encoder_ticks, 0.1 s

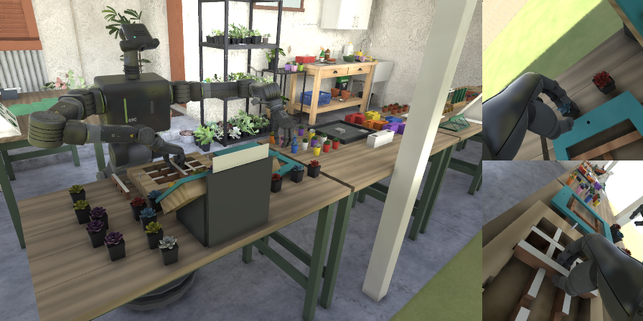R joints 97 32 -106 125 77 -31 6, 310 50 55, 0 16 -99, -2 99 16, 10, tips 16 33 124, 24 59 126, 7 58 126, -10 42 58, -22 41 53. L joints 100 72 -86 94 77 -64 25, 551 419 164, 0 0 -100, -100 0 0, 25, tips 15 -27 124, 24 -66 125, 7 -67 125, -10 -40 66, -22 -39 60. Torso joints 229. Base. Camera 1403 -457 627, -72 56 -41, 60 80 3
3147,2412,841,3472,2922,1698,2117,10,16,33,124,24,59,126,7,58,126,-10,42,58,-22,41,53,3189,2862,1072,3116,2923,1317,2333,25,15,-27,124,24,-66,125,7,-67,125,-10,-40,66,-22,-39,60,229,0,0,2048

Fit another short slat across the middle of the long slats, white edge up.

3144,2406,841,3479,2885,1686,2144,0,16,52,117,22,50,122,6,49,121,-10,42,57,-21,41,52,3189,2862,1072,3116,2923,1317,2333,25,15,-27,124,24,-66,125,6,-66,125,-10,-40,66,-21,-39,60,229,0,0,2048
